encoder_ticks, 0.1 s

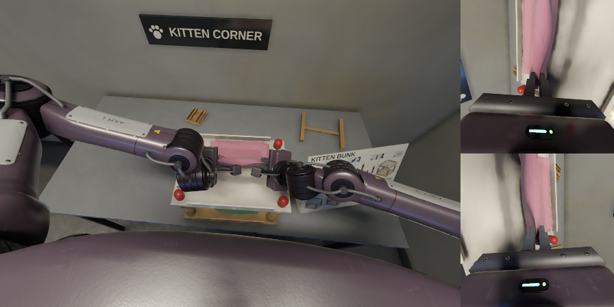R joints 43 58 -77 130 -25 -52 16, 435 -79 332, 61 30 -73, 76 2 64, 7. L joints 83 37 -112 127 -60 -60 80, 429 87 331, 64 -8 -76, -77 -2 -64, 8. Torso joints 947. Base. Camera 124 6 883, 52 5 -85, 10 -100 0
2533,2709,1167,3523,1768,1455,2231,7,2993,2471,774,3496,1362,1370,2955,8,947,0,0,2048

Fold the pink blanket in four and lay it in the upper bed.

2532,2710,1164,3524,1774,1452,2225,4,2991,2471,775,3498,1360,1366,2959,4,947,0,0,2048
